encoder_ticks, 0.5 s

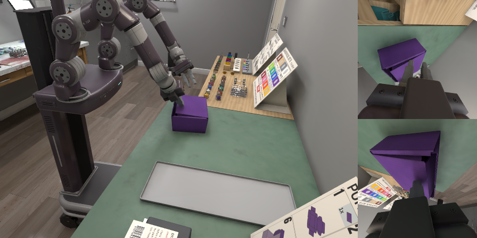R joints -7 14 36 99 82 26 12, 490 -38 108, 36 48 -80, -90 -5 -43, 0. L joints 12 6 48 94 90 36 -8, 516 152 133, 55 -48 -69, 80 4 60, 23. Torso joints 647. Base. Camera 606 -964 574, -11 85 -51, 99 16 5
1969,2204,2458,3175,2986,2345,2187,0,2183,2111,2592,3116,3067,2454,1956,23,647,0,0,2048

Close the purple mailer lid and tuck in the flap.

1968,2205,2503,3155,3035,2342,2134,0,2181,2111,2591,3115,3066,2453,1957,23,647,0,0,2048
